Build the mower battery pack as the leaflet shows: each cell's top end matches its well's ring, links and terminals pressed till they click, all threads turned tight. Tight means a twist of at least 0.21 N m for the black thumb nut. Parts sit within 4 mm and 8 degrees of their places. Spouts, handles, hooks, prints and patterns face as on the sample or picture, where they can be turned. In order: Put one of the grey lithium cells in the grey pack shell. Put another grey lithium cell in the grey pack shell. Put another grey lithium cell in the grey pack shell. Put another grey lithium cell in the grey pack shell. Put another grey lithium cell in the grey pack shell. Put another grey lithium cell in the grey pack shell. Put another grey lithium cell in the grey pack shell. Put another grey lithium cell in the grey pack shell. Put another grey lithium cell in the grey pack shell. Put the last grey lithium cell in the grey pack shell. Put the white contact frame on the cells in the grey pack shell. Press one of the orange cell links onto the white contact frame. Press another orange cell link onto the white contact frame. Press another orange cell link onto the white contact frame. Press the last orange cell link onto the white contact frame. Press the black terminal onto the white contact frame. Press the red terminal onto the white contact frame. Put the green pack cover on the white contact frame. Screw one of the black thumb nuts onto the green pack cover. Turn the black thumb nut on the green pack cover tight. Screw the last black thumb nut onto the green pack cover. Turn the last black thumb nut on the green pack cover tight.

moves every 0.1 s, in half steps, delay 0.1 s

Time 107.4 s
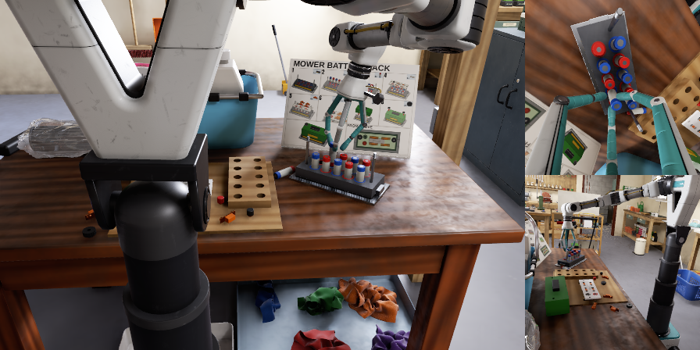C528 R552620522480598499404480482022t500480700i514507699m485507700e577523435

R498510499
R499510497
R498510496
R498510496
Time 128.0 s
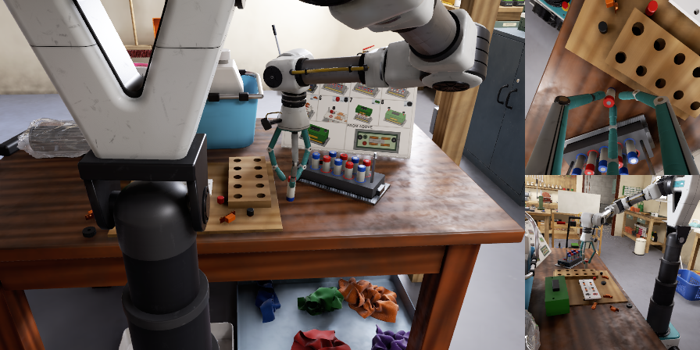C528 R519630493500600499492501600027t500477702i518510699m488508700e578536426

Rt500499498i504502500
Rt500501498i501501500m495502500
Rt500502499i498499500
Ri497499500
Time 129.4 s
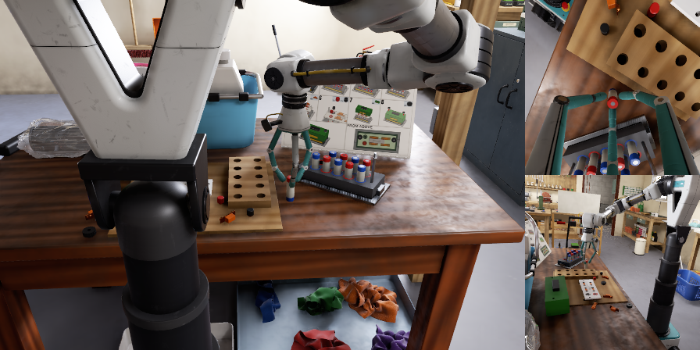C528 R519630492500600500493500600026t500481700i517510699m484509700e579536425

Rt500505500i497498500m505497500
Rt500505500i497498501m505497500
Rt500501500i496498501m501499500
Rt500505498i494496498m507496497
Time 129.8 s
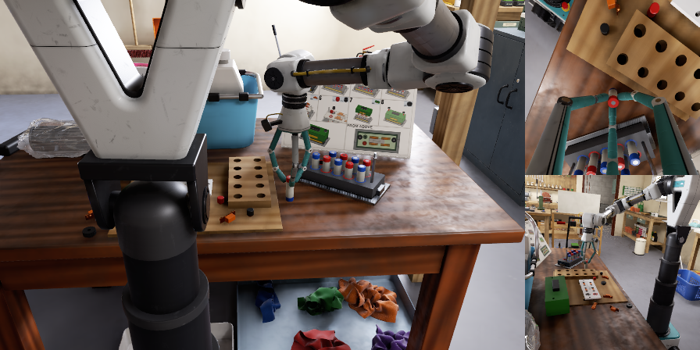C528 R519630492500600500492500600018t500485700i515509700m488507700e579536425

Rt500513495i485491493m517490493
Rt500519493i479487490m524487489
Rt500514495i482490492m519489492
Rm518489492
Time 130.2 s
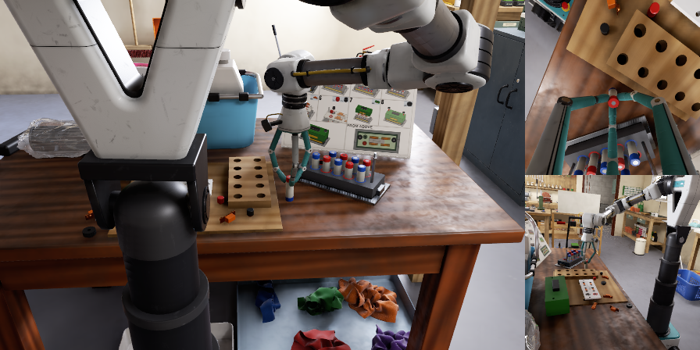C528 R519631491500600500493500600015t500487699i514508699m489507699e579536425

hold
hold
R499478497
R500456500
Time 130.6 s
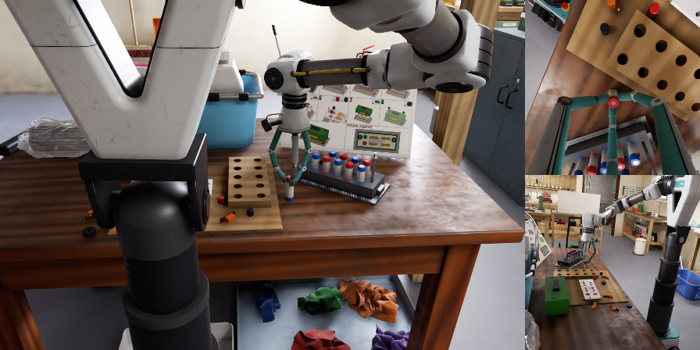C528 R519631491500600500493500600015t500487699i514508699m489506699e579536425

R507424509e518462506
R516402524501496498500
R540398558501490498500t500515495i480488491m521488491
R559408588500484500500t500517493i477487489m523487489
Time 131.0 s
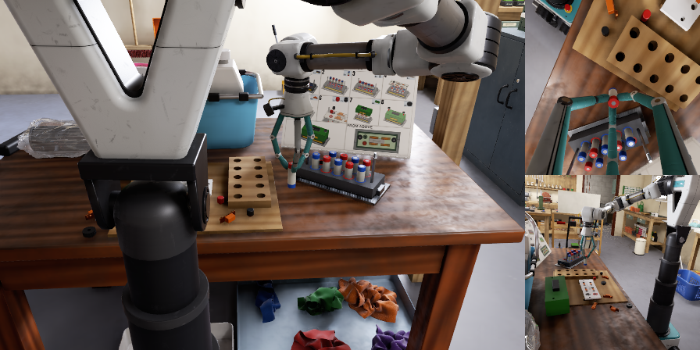C528 R521619494500600501492499600015t500487699i514508699m489506699e581532426

R576422612499480502500t500519493i475485488m526486488
R583432623499478502500
R587448628500476500500
R585468624501478498500
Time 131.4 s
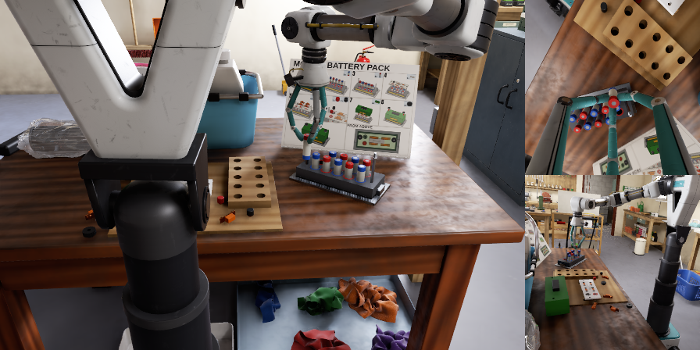C528 R533607512499600500481500598014t500488698i514508699m489507699e580525431

R564518593501482498500e449494547
R538564557e454516531
R517582522
R506572506
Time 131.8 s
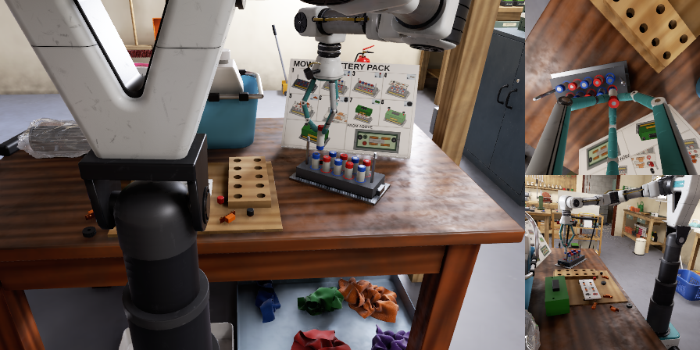C528 R543611526499600499472501596014t500488698i514508699m489507699e572523439

R501542498
R498522496t500512496i482489492m518490492
hold
hold
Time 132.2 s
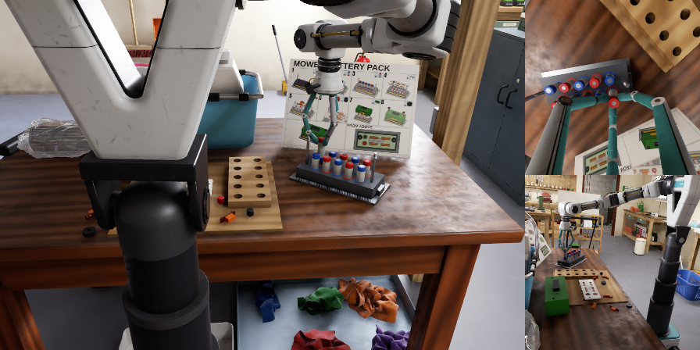C528 R544618527499600500472500596015t500487699i514508699m489507699e569527440

Rt500512496
Rt500514496i479488491m521488491
Rt500516494i476487489m523487489
Rt500518493i474485487m526485487
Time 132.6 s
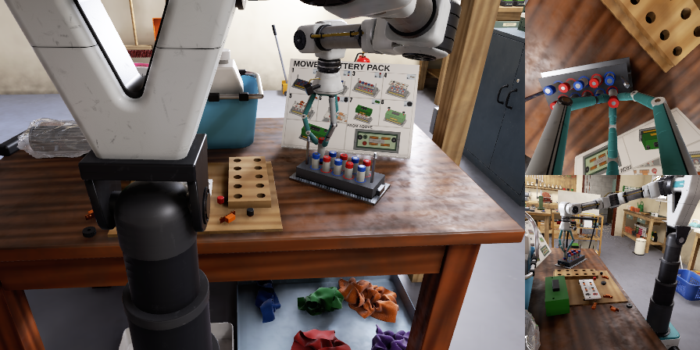C528 R543619527500600500472500596015t500487699i514508699m489507699e569527440

Ri474485488m526486488
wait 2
R499498497
R501500498503500499500
R502504497504500498500
R502508497
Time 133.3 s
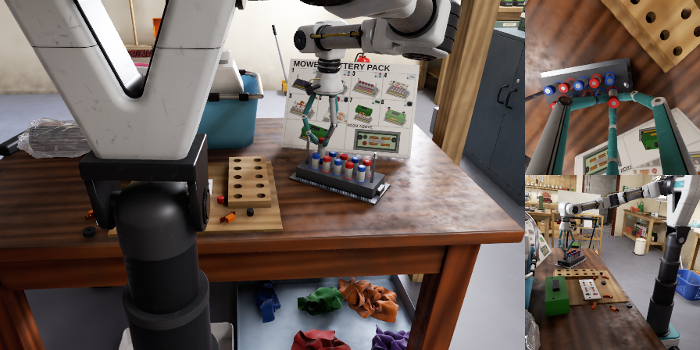C528 R544619527500600500472500596014t500488698i514508699m490507699e569527439

R499510497
R499510497
R497510498
R497510498
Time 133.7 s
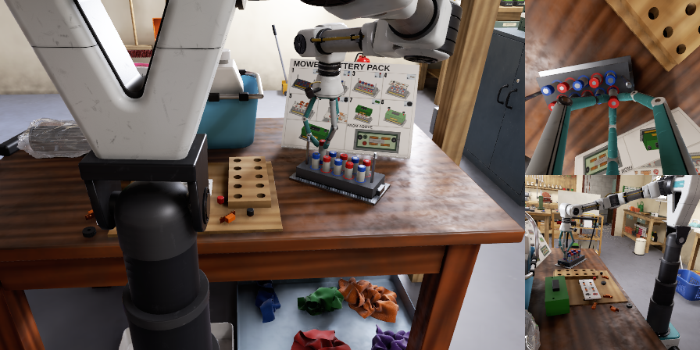C528 R544621527501600501472499596014t500488698i514508699m490507699e569528439

R497510498
R498510499
R499510497
R499510497
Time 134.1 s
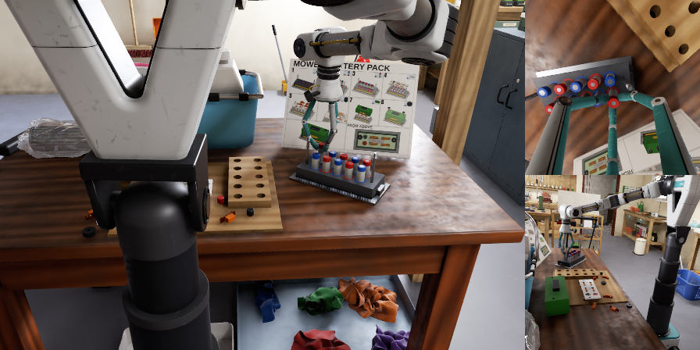C528 R544623527501600501472499596014t500488698i514508699m490507699e568529439

R499510497
R499510497
R498510496
R498510496
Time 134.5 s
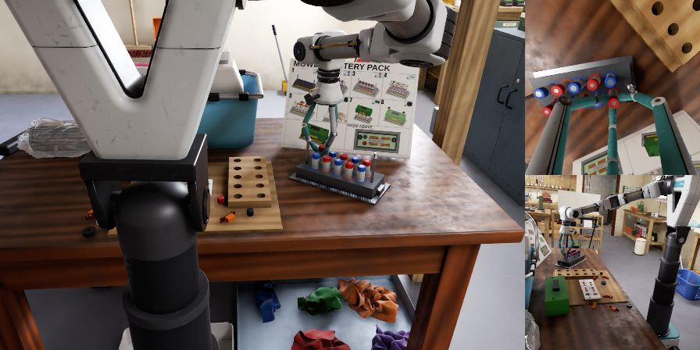C528 R544625527501600501472499596014t500488698i514508699m490507699e568530439

R497508498
hold
hold
hold
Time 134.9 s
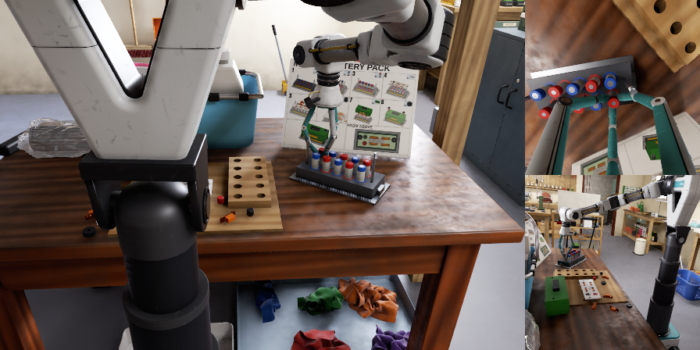C528 R544627527501600501472499596014t500488698i514508699m490507699e567531439

hold
Rt500509498i486493495m513493495
Rt500501500i500500501m500500501
Rt500499500i501500500m499500500
Rt500499500i501501500m499501500
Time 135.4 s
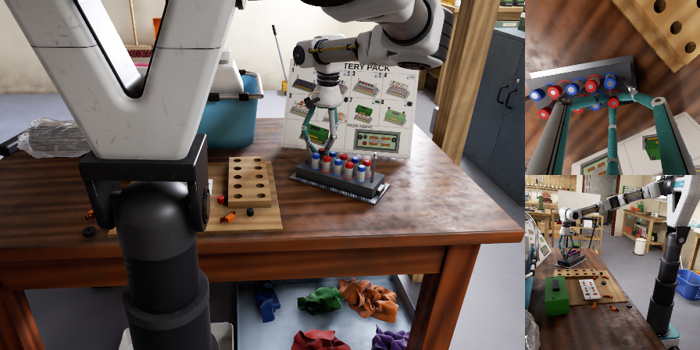C528 R544627527501600502472499596016t500487699i514509699m489507700e567531439

Rt500498499i501501499m499501499
Rt500498499i502501499m498501499
Rt500494500i504502500m494503500
hold
Rt500496501i501500501
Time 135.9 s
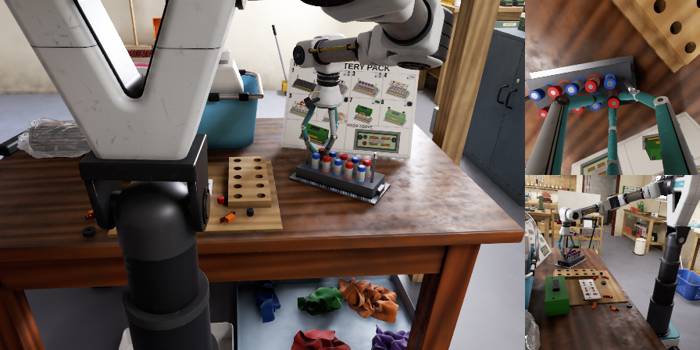C528 R544627527501600502472499596024t500483698i518511699m485509699e567531439

hold
R499488497
R499474497
R499450497
R499426497
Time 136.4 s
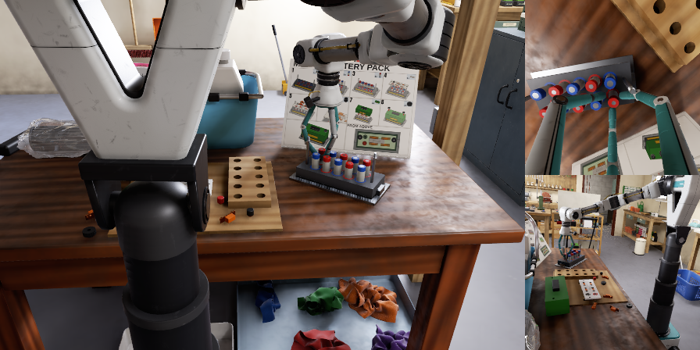C528 R544626527501600502472499596030t500479699i519511700m482511700e567530439

R483408493500504500500e523462500
R457398486500510500500e521460501
R419416476500516500500e507476504
R384452464499524502500e489496510
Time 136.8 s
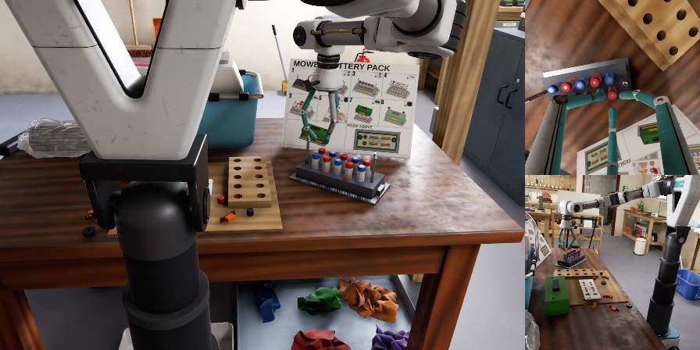C528 R542613526500600502473498596030t500479699i519511700m482511700e571525439

R359490456499530502500
R345510453497532501500
R343518452498534499500
R341518450500534500500
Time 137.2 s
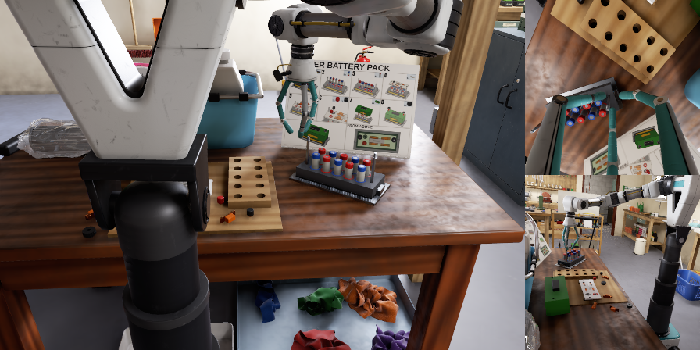C528 R522609521500600502488498599030t500479699i519511700m482511700e568526440

R343520452500534500500e436534522
R344520450499534502500e430534524
R343520452499532502500e419534527
R343522452499532502500e415538522
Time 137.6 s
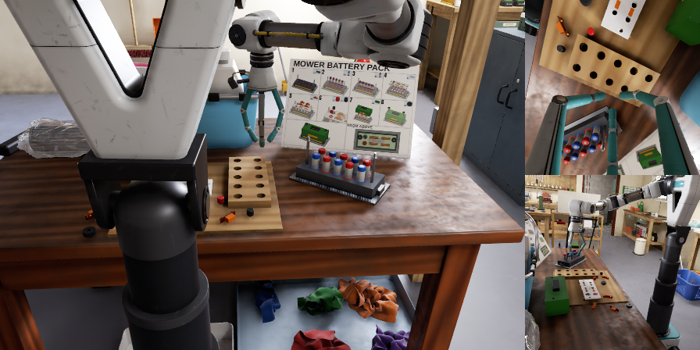C528 R497612513501600501507499600030t500479699i519511700m482511700e558532444

R343520452500534500500e407538520
R343520452500534500500e399538517
R343520452500534500500e394536514
R343522452499534502500e390534509
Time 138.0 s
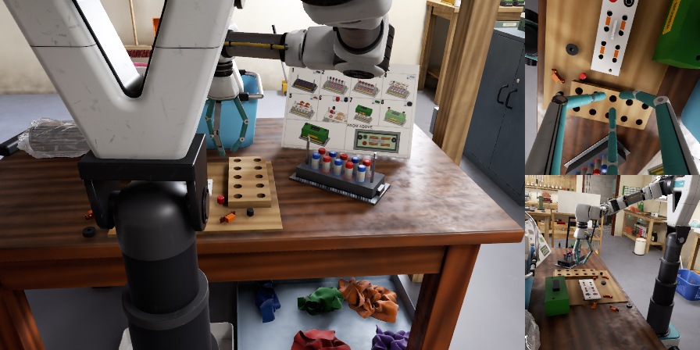C528 R472616506501600501525499597030t500479699i519511700m482511700e543538448

R357532455501530503500
R379548461502526501500
R414560473502518501500
R451560485
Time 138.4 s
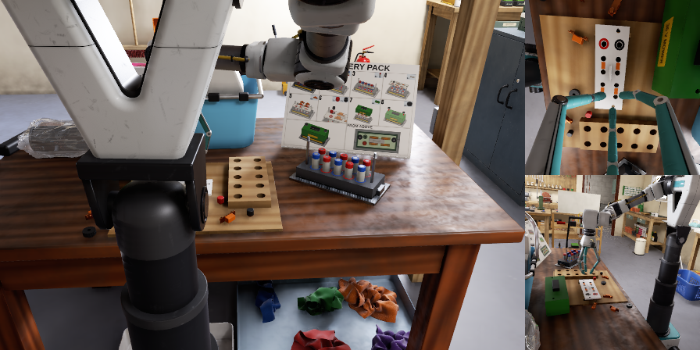C528 R449621499500600500541500591030t500479699i519511700m482511700e526544449

R479548492
hold
R499512497500500500500
hold
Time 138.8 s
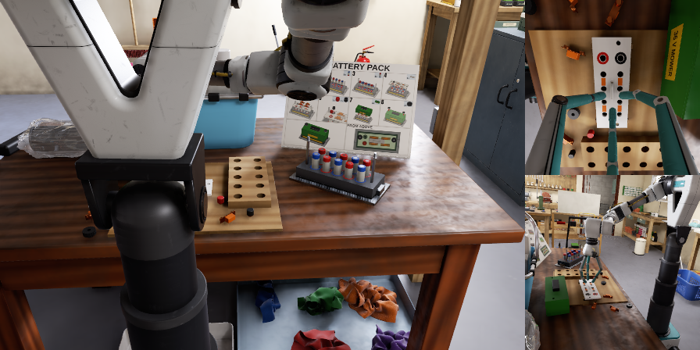C528 R443630497500600500546500589030t500479699i519511700m482511700e519548447

hold
hold
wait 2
R499508497t500504500i495497500m505497500
R500520496
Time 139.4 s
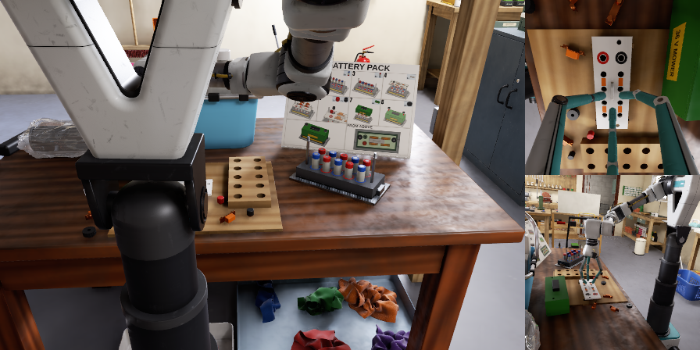C528 R443630497500600500545500589030t500479699i518511700m482511700e519548447

R500530496500498500500t500504500
R499530497t500505499i493496498m506496498
R498520499t500501500i500500499m500500499
R498510499i501501500m499501500
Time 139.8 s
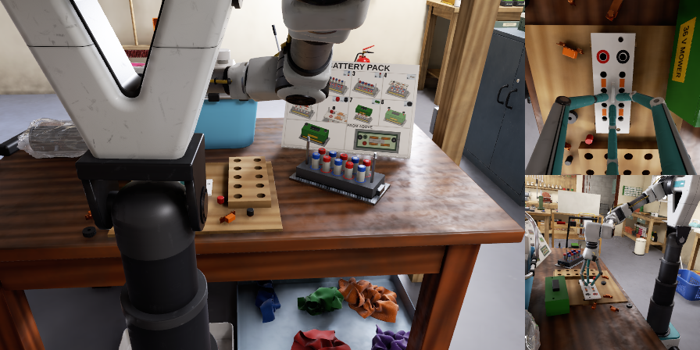C528 R443635497500600500545500589014t500485699i511506699m489506699e519549446

hold
hold
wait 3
Rt500504500i496498500m504498500
hold
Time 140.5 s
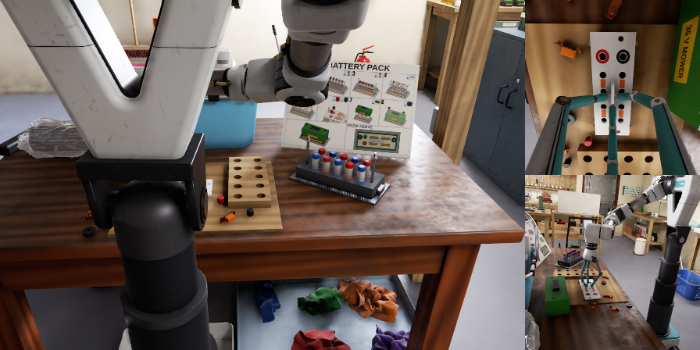C528 R443636497500600500545500589018t500484699i513508699m487508699e518550446

Rt500504500i496497500m504497500
Rt500504500i496497500m504497500
Rt500504500i496498500
Rt500504500i496498500m504498500
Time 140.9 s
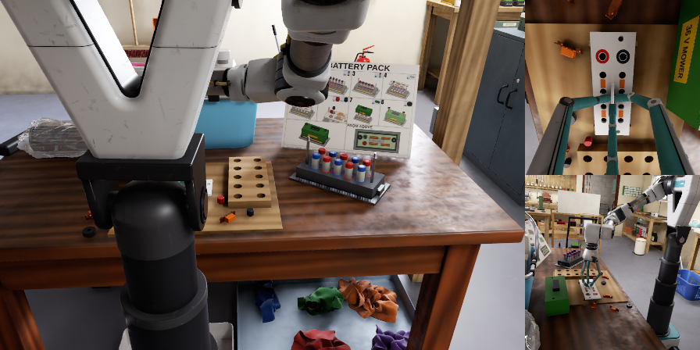C528 R443636497500600500545500589007t500490699i508505700m492505699e518550446

Rt500503499i495497498m505497498
Rt500510496i487492494m514492494
Rt500517493i478487489m522487489
Rt500518492i477486488m522487488
Rm520489490
Ri479484489m518490491
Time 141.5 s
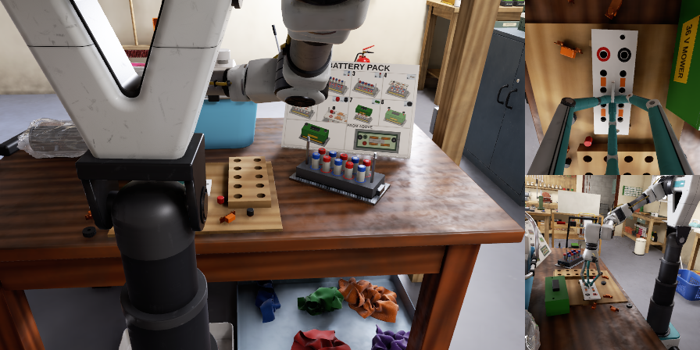C528 R443636497500600500545500589000t500493698i505505699m496502698e518550445

hold
Ri480483489
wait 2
R498482499
R499462497i480482488e512484512
R509436501e525474517
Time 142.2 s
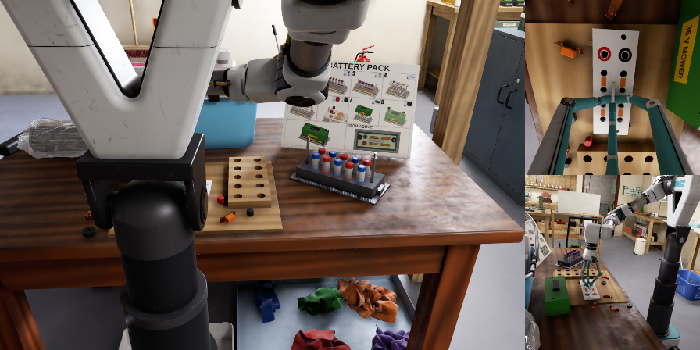C528 R443636497500600500545500589000t500493698i505505699m496502698e518550446

R522418502500494500500e540466519
R549424508500472500500e557462517
R572438512500448500500i481481488e574460513
R598456516500428500500e590458509
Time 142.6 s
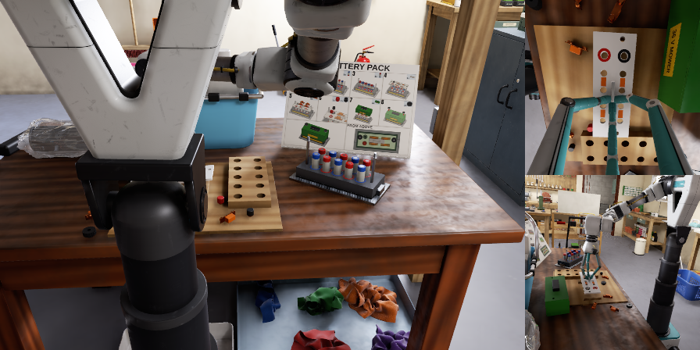C528 R446625497500600501541500591000t500492698i505504699m496502698e524545448

R613466518498420499500e597456504
R621468520498416499500e600452499
R623470519498416499500
R622470521498416499500
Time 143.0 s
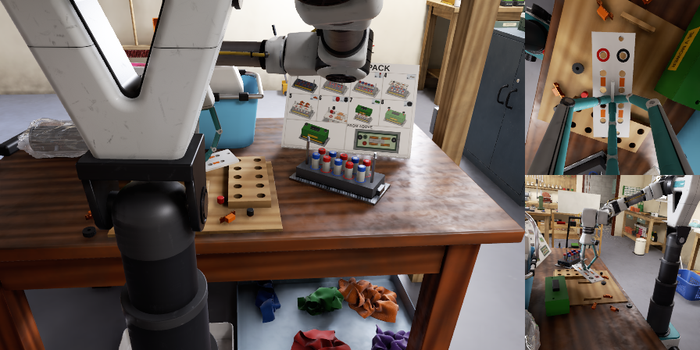C528 R461619500500600500507500600000t500492698i506504699m497502698e539538449

R623472519498416499500
R623472519498416499500i481480488m517492492
R625470520498416499500
R625470520498416499500e579450477
